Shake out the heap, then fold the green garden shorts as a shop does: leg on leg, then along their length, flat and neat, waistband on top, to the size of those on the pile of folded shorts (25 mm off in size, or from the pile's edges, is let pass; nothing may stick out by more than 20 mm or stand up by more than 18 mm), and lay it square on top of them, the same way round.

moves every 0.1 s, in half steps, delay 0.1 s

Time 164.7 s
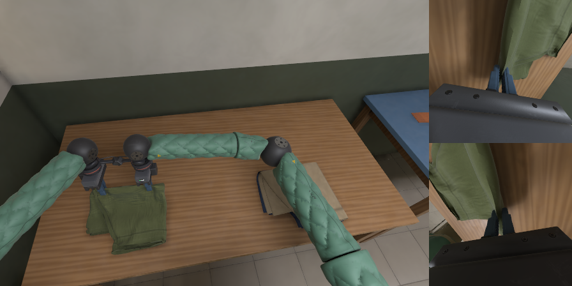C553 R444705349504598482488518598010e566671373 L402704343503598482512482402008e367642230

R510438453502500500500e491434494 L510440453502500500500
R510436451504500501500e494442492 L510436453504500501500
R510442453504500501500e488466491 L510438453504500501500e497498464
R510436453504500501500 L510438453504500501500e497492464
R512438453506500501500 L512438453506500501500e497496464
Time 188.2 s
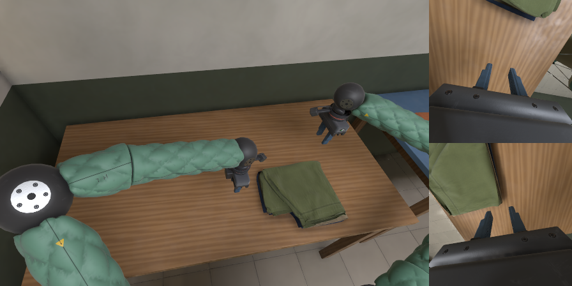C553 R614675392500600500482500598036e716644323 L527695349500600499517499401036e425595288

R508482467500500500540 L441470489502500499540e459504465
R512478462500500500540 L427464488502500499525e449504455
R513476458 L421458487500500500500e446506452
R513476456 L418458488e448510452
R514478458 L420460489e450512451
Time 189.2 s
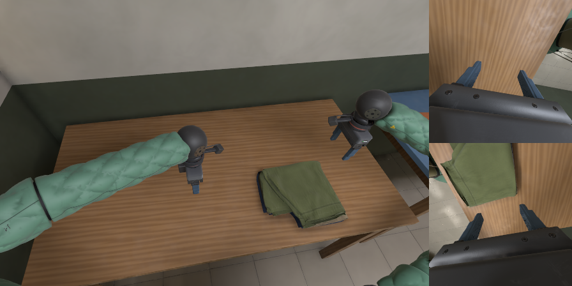C553 R621665371500600500483500599080e725651312 L485675343501600500517500401080e396598255

R511482466 L438468491e473512467
R508488477 L454478493
R503494486 L476488496
hold
R499496498
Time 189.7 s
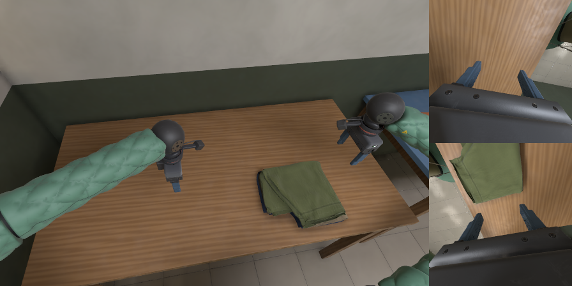C553 R623662365500600500483500599080e726653310 L475670342500600500517500401080e391600248

hold
R499496498500502500460
R497502503500508500500
R493510511500514500500
R491520518500522500500
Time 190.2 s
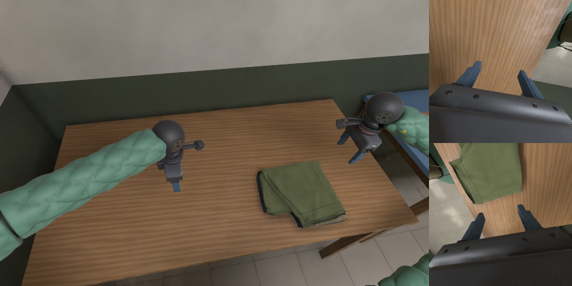C553 R623663366500600500487500599061e726653310 L475670342500600500517500401080e391600248

R490526522500530500500
R488528524500534500500
R488526522502534500500
R491526520502532500500
R491530520500532500500
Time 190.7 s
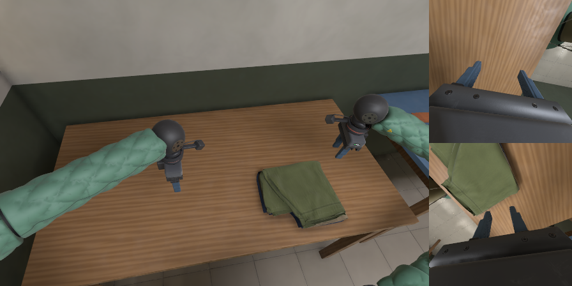C553 R620672374500600500519500598040e724653313 L475670342500600500517500401080e391600248

R489530520500534500500e490492514
R489530520502534500500e491488510
R491530518502532500500e491490510
R492530517500532500500e490496514
R493530513500532500500
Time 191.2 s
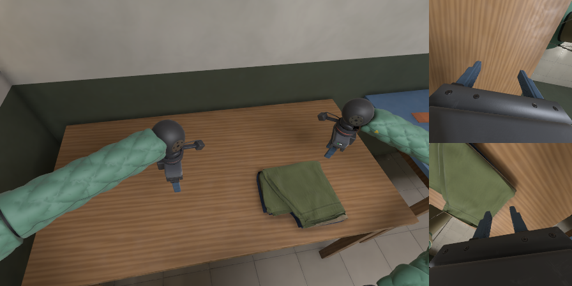C553 R618681380500600500548500588040e723651315 L475670342500600500517500401080e391600248

R493532513500534500500
R493532513500534500500
R491532510500532500500
R492532508502532500500
R494534509502534500500
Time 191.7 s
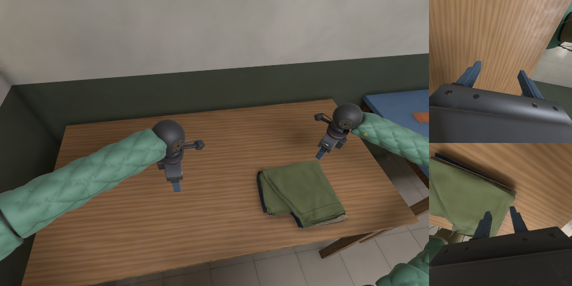C553 R616691383500600500573500568040e722653317 L475670342500600500517500401080e391600248

R494534509500534500500
R494534509500532500500
R494536509500534498500
R494534507500534498500e490494514
R495536505502532500500e491494510
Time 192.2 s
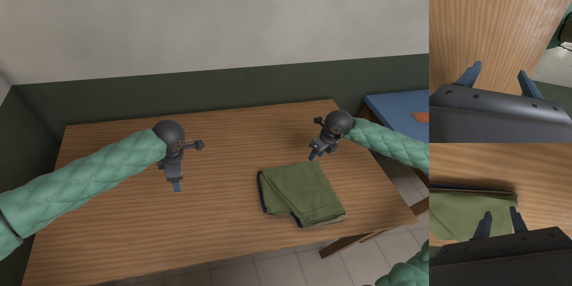C553 R615701386500600500590500544040e721654319 L475670342500600500517500401080e391600248

R495534503502532500500
R498528501500526500500
R498518501500518500500
R498508500
R499500498500502500500
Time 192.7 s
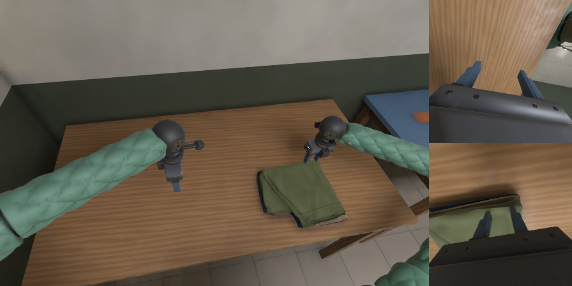C553 R614709387500600500598500522040e720654320 L475670342500600500517500401080e391600248

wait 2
R499498498
R499504498
R499508498
R500508498
R500508498
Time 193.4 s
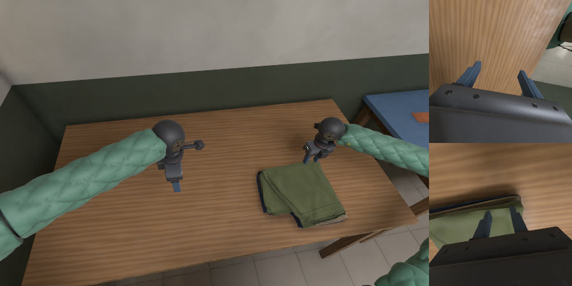C553 R614711387500600500598500522040e720655320 L475670342500600500517500401080e391600248

R499508498
R498508500
R498506500
R499508498
R499508498
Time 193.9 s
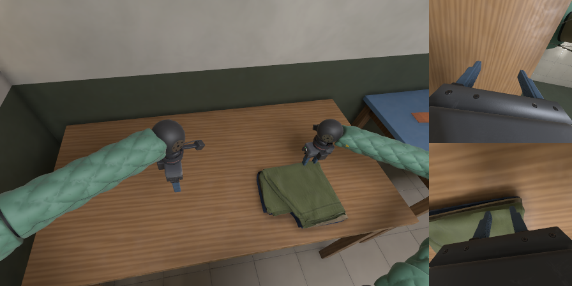C553 R614714388500600500598500522040e720656320 L475670342500600500517500401080e391600248

R499508498
R499508498
R500508498
R500510498
R499512498
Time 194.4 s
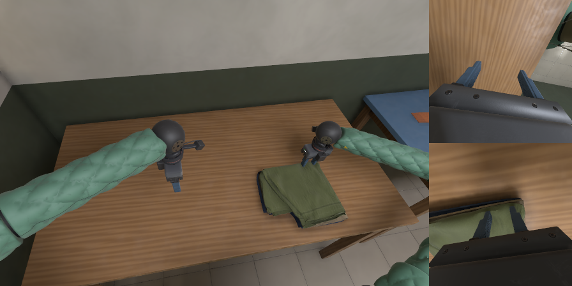C553 R614716388500600500598500522040e720656320 L475670342500600500517500401080e391600248

R500496498
hold
hold
hold
R499498496
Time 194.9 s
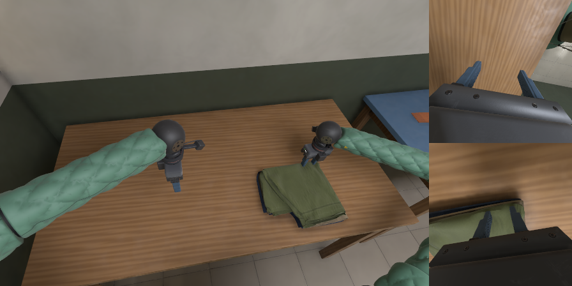C553 R614716388500600500598500522040e720656320 L475670342500600500517500401080e391600248

hold
R499496496
R499488498
R500478498
R500464500502502500500
R498454500
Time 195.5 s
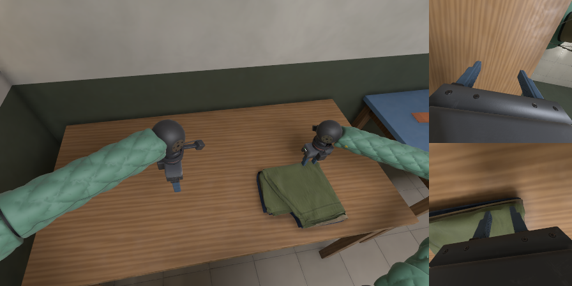C553 R614713388500600500598500522040e721656320 L475670342500600500517500401080e391600248

R498450500
R498450501
R498460501
R498472500
R499486498
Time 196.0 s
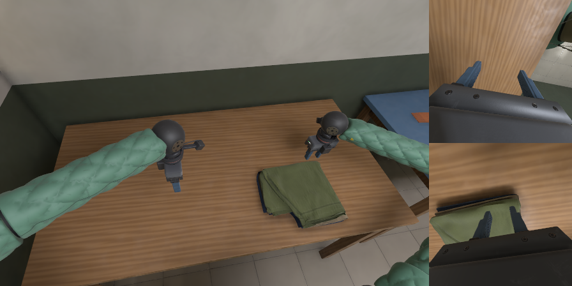C553 R613702389500600501598500521040e720654320 L475670342500600500517500401080e391600248

hold
hold
R501478494e493484504
R502456492
R501430488
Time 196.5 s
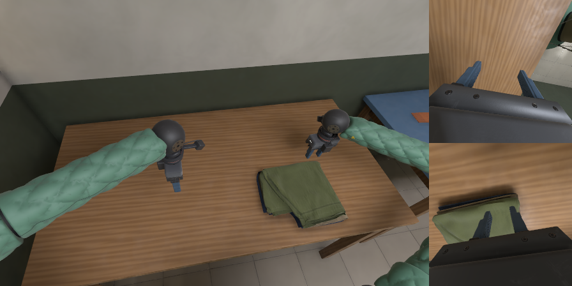C553 R614700389500600500598500521040e720653320 L475670342500600500517500401080e391600248

R502414484
R502406484
R502408484499500498500e488466505
R501408486e486462507
R501412486e488468505
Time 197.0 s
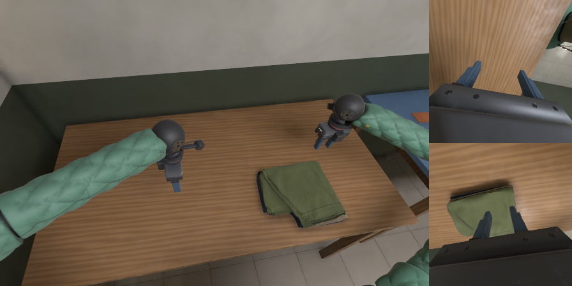C553 R615676385500600500598500521040e719645319 L475670342500600500517500401080e391600248

R501426486500498500500
R501446488
R500470494
hold
hold
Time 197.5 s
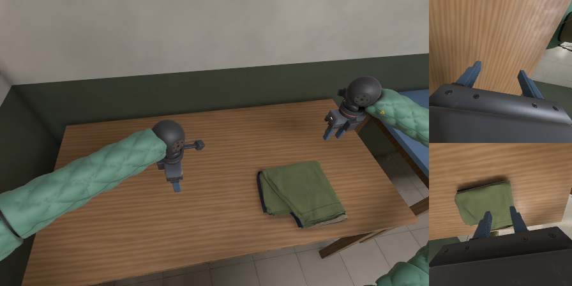C553 R615662383500600500598500522040e718642319 L475670342500600500517500401080e391600248

hold
hold
hold
hold
hold
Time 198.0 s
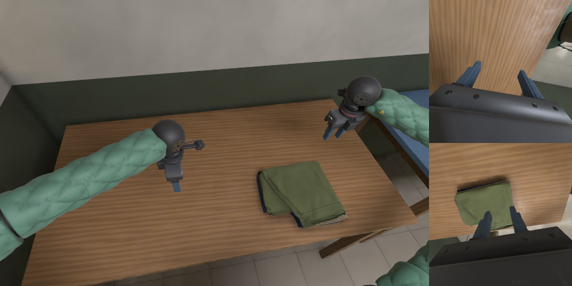C553 R615662383500600500598500522040e718642319 L475670342500600500517500401080e391600248

hold
hold
hold
hold
hold
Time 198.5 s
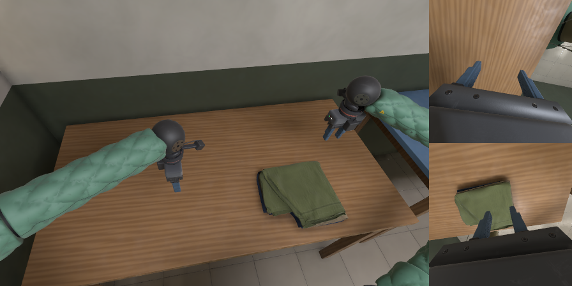C553 R615662383500600500598500522040e718642319 L475670342500600500517500401080e391600248

done
